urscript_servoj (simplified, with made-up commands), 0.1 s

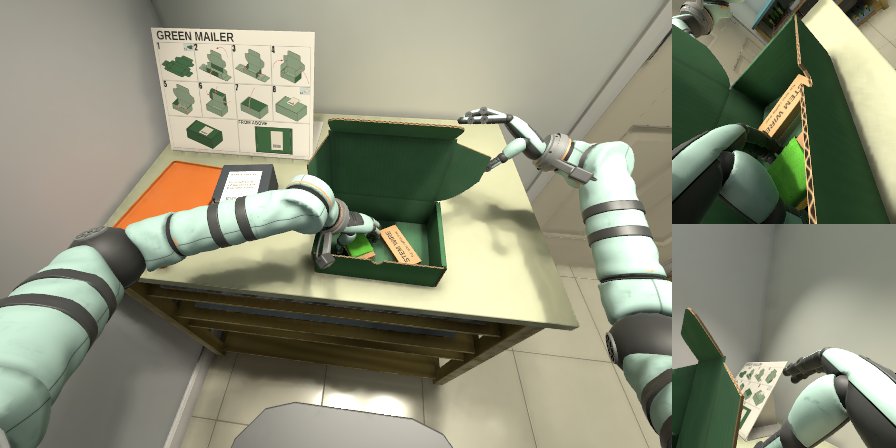R joints 49 33 0 65 141 -81 -12, 613 -183 1004, -7 90 -42, 67 35 65, 81, tips 12 -10 103, 18 88 105, 3 89 105. L joints 60 39 -58 106 69 -72 33, 485 14 834, 9 5 -99, -51 86 0, 63, tips 11 -2 104, 17 -81 105, 3 -74 105. Torso joints 213. Base. Head 7 43. Camera 156 9 1328, 61 9 -79, 12 -99 -2
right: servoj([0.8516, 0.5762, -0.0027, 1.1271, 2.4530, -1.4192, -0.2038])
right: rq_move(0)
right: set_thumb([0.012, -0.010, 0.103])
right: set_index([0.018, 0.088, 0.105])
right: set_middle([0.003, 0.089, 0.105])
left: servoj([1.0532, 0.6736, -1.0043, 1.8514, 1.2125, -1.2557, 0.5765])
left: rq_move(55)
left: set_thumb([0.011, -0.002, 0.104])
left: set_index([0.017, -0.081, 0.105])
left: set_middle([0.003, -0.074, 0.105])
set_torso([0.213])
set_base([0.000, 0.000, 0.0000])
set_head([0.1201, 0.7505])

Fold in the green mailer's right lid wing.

right: servoj([0.8511, 0.5720, -0.0069, 1.1285, 2.4393, -1.4025, -0.2016])
right: set_index([0.018, 0.089, 0.105])
left: servoj([1.0403, 0.6691, -1.0099, 1.8350, 1.1999, -1.2391, 0.5581])
left: rq_move(102)
left: set_thumb([0.012, -0.006, 0.105])
left: set_index([0.017, -0.076, 0.106])
left: set_middle([0.003, -0.075, 0.106])
set_base([0.000, 0.000, 0.0003])
